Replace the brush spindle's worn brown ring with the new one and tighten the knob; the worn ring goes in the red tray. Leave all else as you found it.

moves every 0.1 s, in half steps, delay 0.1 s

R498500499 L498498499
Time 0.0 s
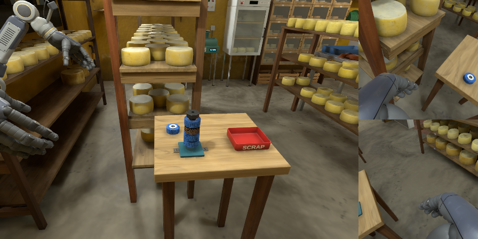C529 R430554340530573562574523437096t515488623i521606624m504606625r487607622l472604602e355574300 L403553454543576452454473416096t515512623i521394624m504394625r487393622l472396602e323566433

hold
Li501500500r500511501l500502501
Li502500500m501500500r500542494l502524507
Li502500500m502500500r502563467l506554496
Lr503551448l507561468
Ll505539455
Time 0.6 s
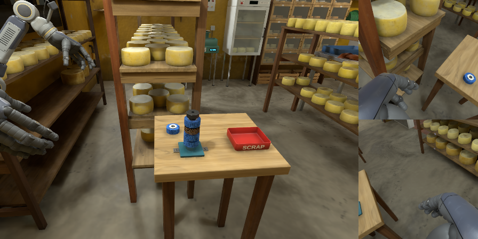C529 R430554340530573562574523437096t515488623i521606624m504606625r487607622l472604602e355574300 L403553454543576452454473416096t515512623i523395624m505394625r488437614l474423609e323566433

Ll501512464
Ll500500486
Lr500499495l501500495
R498494496e500494500 L498494496l501499497
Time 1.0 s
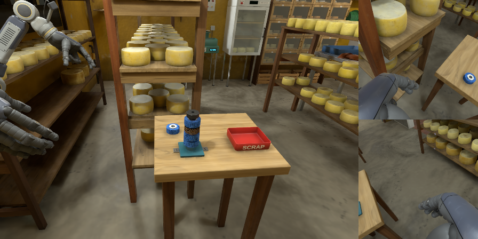C529 R430554340530573562574523437096t515488623i521606624m504606625r487607622l472604602e355574300 L403553454543576452454473416096t515512623i523394624m506394625r490461571l478462563e323566433

R498480496e500480500 L498480496r500500498l501500498e500482500
R498462499e503466502 L498464499r500500499l500499499e502466501
R498452499e509458504 L498452499l500499499e502456504
R498450499e512458504 L498448499e503454507
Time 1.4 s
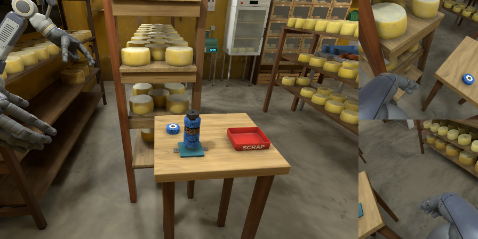C529 R430549340530573562574523437096t515488623i521606624m504606625r487607622l472604602e355570301 L403548454543576452454473416096t515512623i523394624m506394625r490460567l479462560e323562433

R498454499e509458501 L498452499e502456504
R498464499e492458497 L500462497e498460496
R498480496e482468494 L498480496e495474489
L497494498
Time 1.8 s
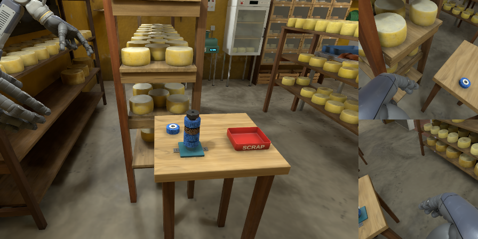C529 R430539340530573562574523437096t515488623i521606624m504606625r487607622l472604602e356560301 L403538454543576452454473416096t515512623i523394624m506394625r490460566l479461560e324552434

hold
hold
hold
hold
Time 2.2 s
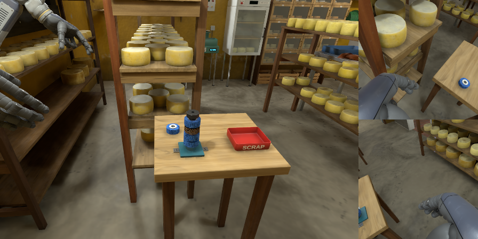C529 R429539340530573562574523437096t515488623i521606624m504606625r487607622l472604602e354559300 L403538454543576452454473416096t515512623i523394624m506394625r490460566l479461560e323551433

B502501497
B509505490
B518510479
B526514469
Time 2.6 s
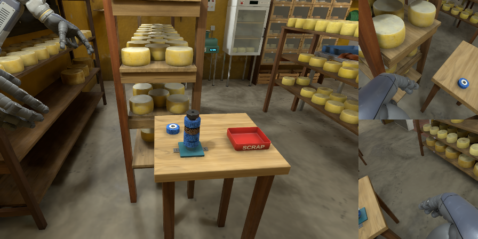C529 R430539339531572562573523436096t515488623i521606624m504606625r487607622l472604602e355559301 L405537454543576451453473416096t515512623i523394624m506394625r490460566l479461560e326551434

B534518459
B542521451
B548524444
R503500500 B552526439
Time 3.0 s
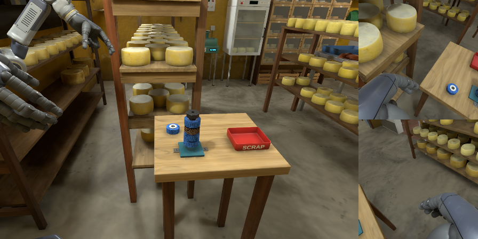C529 R440539338538573557565523428096t515488623i521606624m504606625r487607622l472604602e361559309 L429538455536576446443473422096t515512623i523394624m506394625r490460566l479461560e347551444

B555527435
B558528432
B559529430
B558528431
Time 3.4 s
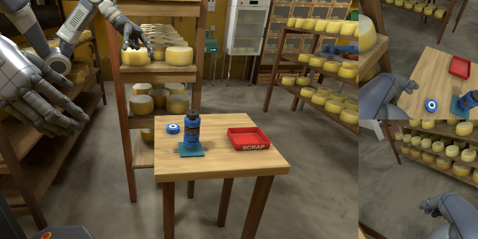C529 R456539334548573549549523416096t515488623i521606624m504606625r487607622l472604602e372559321 L468538451525576440429472435096t515512623i523394624m506394625r490460566l479461560e386551456

B556527434
B553526438
B549525443
B543522449
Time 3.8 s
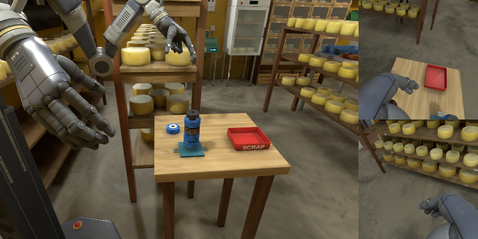C529 R471539326557573538531523408096t515488623i521606624m504606625r487607622l472604602e386559330 L507538438512576436417472451096t515512623i523394624m506394625r490460566l479461560e427551459

B535518457
B527514466
B520511476
B512506486
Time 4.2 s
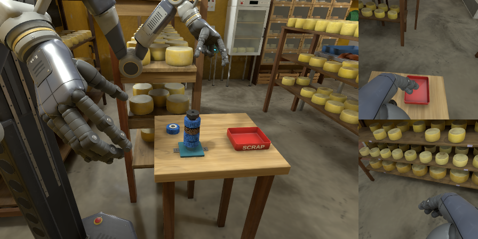C529 R480539319562573530518523405096t515488623i521606624m504606625r487607622l472604602e395559334 L530538424503576435411472463096t515512623i523394624m506394625r490460566l479461560e453551457

hold
hold
hold
hold
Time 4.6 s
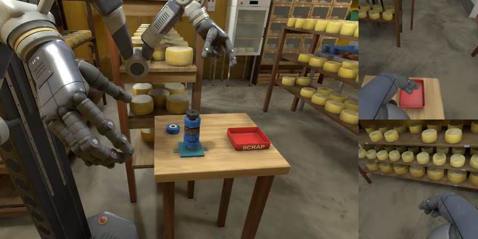C529 R481539317563573528516523404096t515488623i521606624m504606625r487607622l472604602e397559335 L534538422502576435410472465096t515512623i523394624m506394625r490460566l479461560e458551456

hold
hold
hold
hold
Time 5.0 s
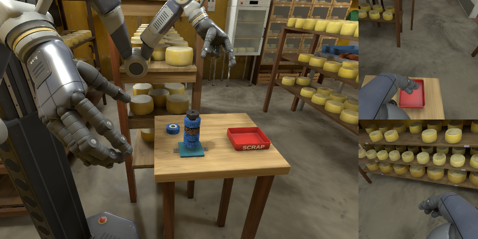C529 R481539317563573528516524404096t515488623i521606624m504606625r487607622l472604602e398559334 L534538422502576435411472465096t515512623i523394624m506394625r490460566l479461560e459551456

hold
hold
L490510493505510496500t500494501i500510501m500507500
L484522488513522492500t500488501i500514501m500512500
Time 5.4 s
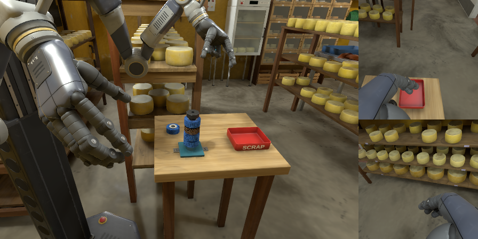C529 R480539317563573528516523404096t515488623i521606624m504606625r487607622l472604602e398559335 L534538422502576435410473465096t515512623i523394624m506394625r490460566l479461560e459551456

L482526487517528490500t500488501m500512500
L481526486517528490500t500494500m500505500
L479526485517530490500
L479526485515530489500t500493501i500504501m500504500r500500499l500500499
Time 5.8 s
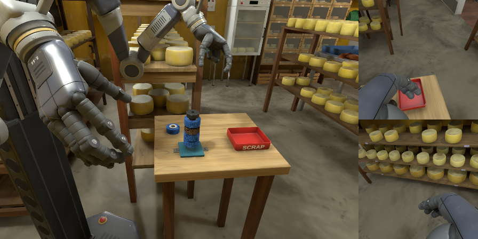C529 R481539317563573528516523404096t515488623i521606624m504606625r487607622l472604602e398559335 L530544419496583444404482480077t515500624i523408625m506406625r490460566l479461560e454553454

L481524486517530487500t500498500i501500500m500503500r500500499l500501500
L482522487518530488500t500494500i500502500
L482524487517530490500t500502500i500498500r500500501l500500501
L481524486517532490500t500502500i500499500
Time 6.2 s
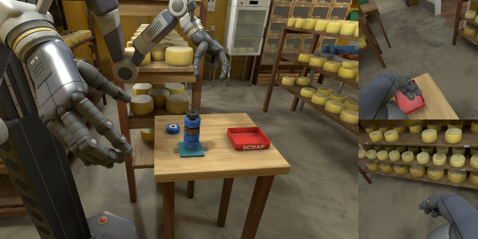C529 R481539317563573528516523404096t515488623i521606624m504606625r487607622l472604602e398559335 L526550417492590457400491501071t515496625i524410626m506409625r490460566l479461559e449555452

L481522486518530488500
L479522488518530488500
L479522488517530490500
L479522485517530490500
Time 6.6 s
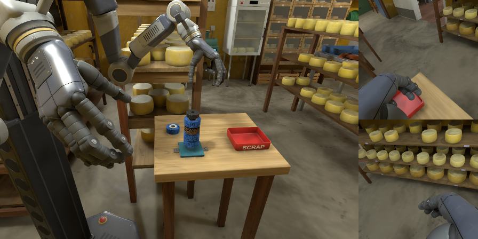C529 R481539317563573528516523404096t515488623i521606624m504606625r487607622l472604602e398559335 L522555414491596472403498524074t515498625i524409626m506409625r490460567l479461560e445556449

L479524485517530490500
L478526486517530490500
L478526486518530488500
L476528485518530488500
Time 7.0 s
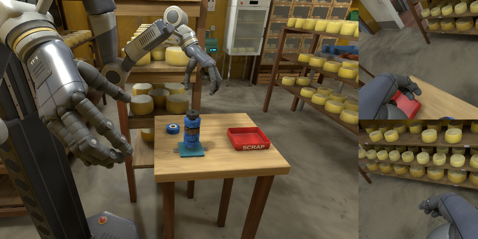C529 R481539317563573528516523404096t515488623i521606624m504606625r487607622l472604602e398559335 L518561412493599487411500545074t515498625i524409626m506409625r490460567l479461560e440558445

L479528488514528491500
L484524491512522494500
L491514496508512496500
hold
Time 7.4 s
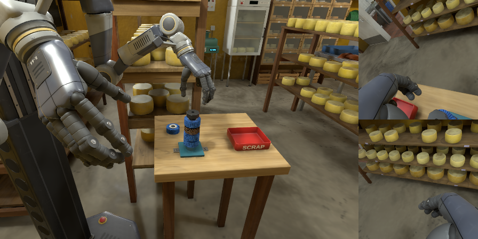C529 R481539317563573528516524404096t515488623i521606624m504606625r487607622l472604602e398559335 L515567410499600499422500562074t515498625i524409626m506409625r490460567l479461560e434558439

L497500500
hold
L497502500t500497500i500503500m500504500
L497516500t500496500i500504500m500505500
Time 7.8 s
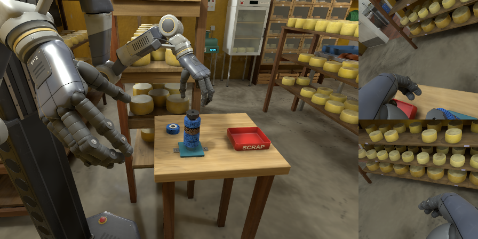C529 R481539317563573528516524404096t515488623i521606624m504606625r487607622l472604602e398559335 L514568409500600500423500564074t515498625i524409626m506409625r490460567l479461560e433559438

L499534502i500504500m500505500
L499542502t500496500i500504500m501505500
L499544502498498499500t500496500i500504500m501505500
L499540502i500504500m500505500
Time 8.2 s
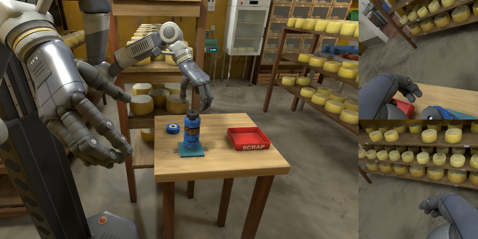C529 R481539317563573528516524404096t515488623i521606624m504606625r487607622l472604602e398559335 L514574409500600500423500564064t515494625i524414626m506414625r490460567l479461560e429558434

L497534500t500496500i500504500m500505500
L497518500t500496500i500505500m500505500
Lt500496500i500505500m500505500
Lt500496500i500505500m500505500
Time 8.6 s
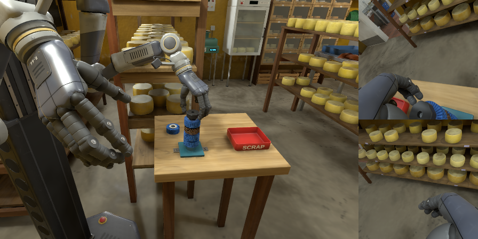C529 R481539317563573528516524404096t515488623i521606624m504606625r487607622l472604602e398559335 L514581409500600500422500563054t515489625i524419626m506421625r490460567l479461560e425558429

Lt500496500i500505500m500505500
Lt500496500i500505500m500505500
L497500500t500496500i500506500m500505500
Lt500496500i500501500m500500499
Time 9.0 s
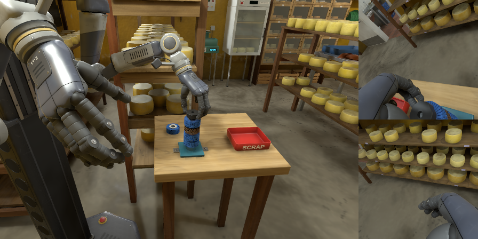C529 R481539317563573528516524404096t515488623i521606624m504606625r487607622l472604602e398559335 L514581409500600500422500563044t515484625i524425626m506426626r490460567l479461560e425558429

Lt500495500m500499500
Lt500499500i500503500m500502500
L497498500500498500500t501483496i499512497m500511497r500500498l500500498
L499498502500486500500t503467489i498521494m499520493r500500497
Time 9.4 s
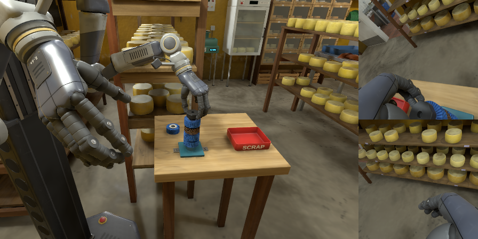C529 R481539317563573528516524404096t515488623i521606624m504606625r487607622l472604602e398559335 L514581409500600499422501563040t515481625i524426626m506426626r490460567l479461560e424558429

L499500502500472500500t505456482i497526492m499524490l501500497e481494472
L497498500500454500500r500500497
L497498500500438500500t505456481i497525492m499523490r500500497l501499497
L497500500502422501500r500500497e462484453
